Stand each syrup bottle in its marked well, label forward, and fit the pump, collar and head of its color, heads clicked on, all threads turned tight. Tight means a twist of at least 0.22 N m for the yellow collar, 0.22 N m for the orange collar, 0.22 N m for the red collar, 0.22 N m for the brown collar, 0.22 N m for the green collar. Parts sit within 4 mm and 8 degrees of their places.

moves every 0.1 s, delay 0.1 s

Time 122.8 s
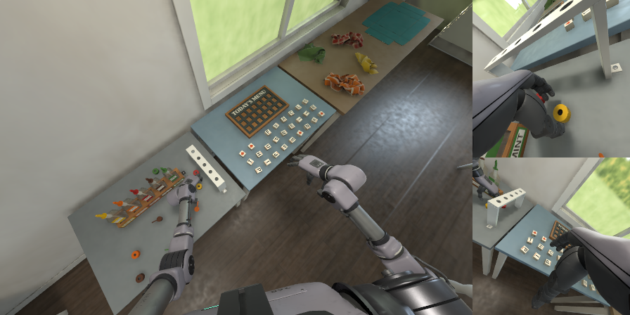C568 R570675300500600500440500580096t515488623i526605624m505606625r484606622l460602603e619627208 L439744300500600500469500405058t515490624i524417625m505416625r489460566l473462559e451651215

L501512501t500495500i500505500m500505500
L501515501t500495500m500505500
L500516500t500496500i500505500m500505500
L500515499t500496500i500505500m500505500
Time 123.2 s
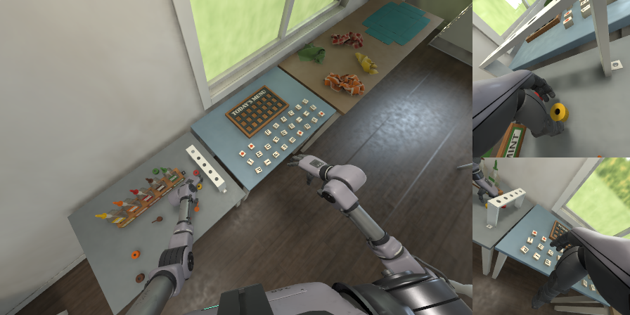C568 R570675300500600500440500580096t515488623i526605624m505606625r484606622l460602603e619627208 L439749301500600500469500405049t515485624i523421625m505421625r489460566l473462559e450650220

L500511500t500496500i500505500m500505500
L500506500t500496500i500505500m500505500
Lt500496500i499505500m500505500
Lt500496500i500505500m500505500
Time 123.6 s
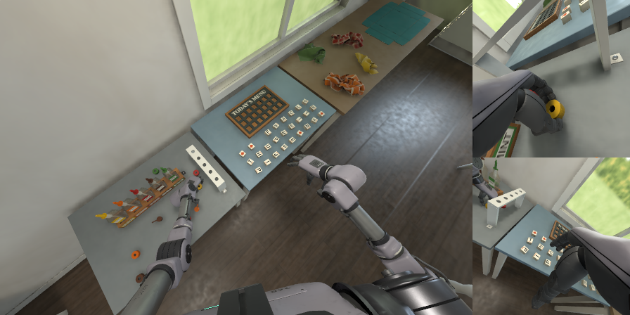C568 R570675300500600500440500580096t515488623i526605624m505606625r484606622l460602603e619627208 L440753301500600500469500405038t515480624i523428625m505428625r489460566l473462559e449648224

Lt500496500i499505500m500505500
Lt500501500i500501500m500505500
Lt500496499i500503499m500502499
Lt501487497i500506498m500504498r500500498l500500498
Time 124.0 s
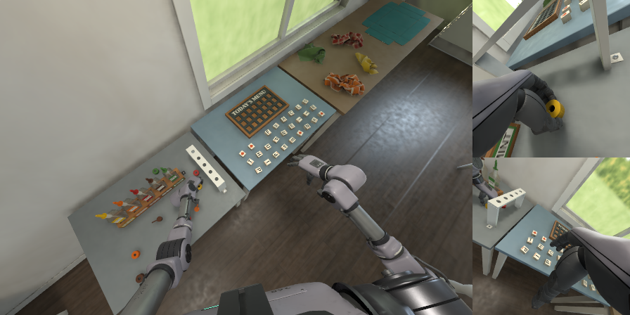C568 R570675300500600500440500580096t515488623i526605624m505606625r484606622l460602603e619627208 L439753300500600500469500405034t515480624i522431625m505432626r489460566l473462559e449649224

L500499500t502478495i499510498m500507497r500500497
L500495500t502477495i499510498m500509497l500500497
L500488501i499512497r500500497
L498474502500493500500m500510497r500500497l500500498
